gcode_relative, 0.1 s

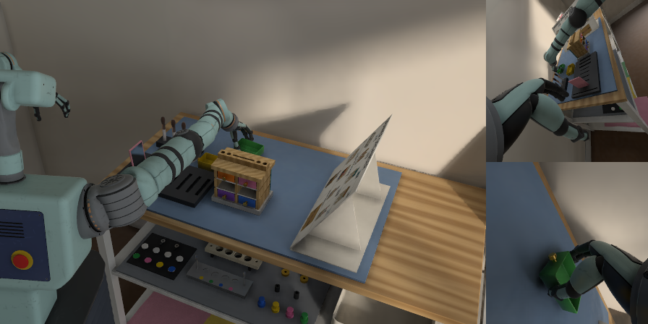R 745 -476 815, -15 -31 -94, 91 -42 0, 53, tips 13 6 104, 17 72 105, 3 72 105. L 541 102 1017, 2 -9 -100, -26 96 -9, 69, tips 12 1 105, 18 -80 105, 3 -80 105. Base. Camera -749 -574 1799, 82 5 -58, 8 -100 2

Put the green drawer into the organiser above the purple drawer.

T1 G91 G1 X-2.6 Y0.3 Z7.7 A0.0 B0.0 C1.0 S38.3
T2 G91 G1 X0.0 Y0.0 Z0.0 A0.0 B0.0 C0.0 S68.5
